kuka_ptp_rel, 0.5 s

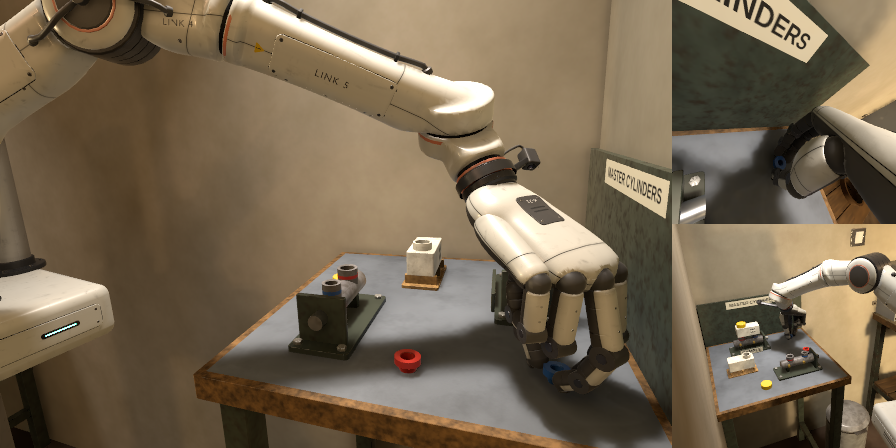R joints -32 55 61 -59 65 69, 777 319 24, 0 0 -100, 84 -54 0, 19, tips 22 46 176, 34 88 178, 9 86 177, -14 57 90, -30 56 81. Torso joints 515. Base. Camera 795 -132 277, -52 83 -22, 85 52 -6

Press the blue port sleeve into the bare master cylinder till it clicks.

PTP_REL {A1 -0.03, A2 -1.11, A3 0.83, A4 0.23, A5 -0.21, A6 -0.79}
GRIP(4.2)
SET_thumb({thumb_x -0.2, thumb_y -0.8, thumb_z 0.9})
SET_ring({ring_x 0.3, ring_y 1.6, ring_z -4.9})
SET_little({little_x -0.2, little_y 1.0, little_z -3.0})
